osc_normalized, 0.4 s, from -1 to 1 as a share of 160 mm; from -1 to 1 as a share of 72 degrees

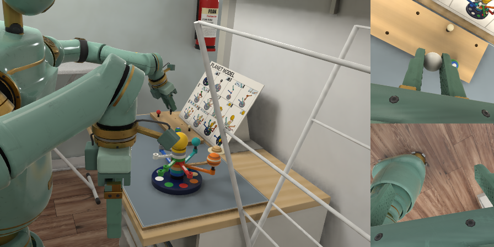R 338 -367 245, 0 0 -100, 0 -100 0, 110. L 530 478 134, 43 26 -86, 51 -86 0, 22. Base. Camera 353 -890 601, 16 92 -36, 99 -15 7

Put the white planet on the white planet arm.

[0.000, 0.000, 0.000, 0.000, 0.000, 0.000, -1.00, -0.175, -0.649, 0.148, -0.002, 0.002, 0.001, 1.00, 0.000, 0.000, 0.000]
